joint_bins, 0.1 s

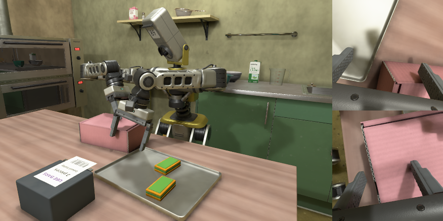R joints 99 37 -86 101 -79 70 -27, 471 -47 941, 17 44 -88, 98 -1 18, 74. L joints 101 14 -98 54 -74 76 40, 608 56 909, 17 -24 -96, 0 -97 24, 109. Torso joints 289. Base. Camera 1175 454 1201, -88 -40 -27, -42 91 1

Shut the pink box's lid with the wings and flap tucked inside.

128 128 128 128 128 128 128 171 128 128 128 128 128 128 128 252 128 128 128 128
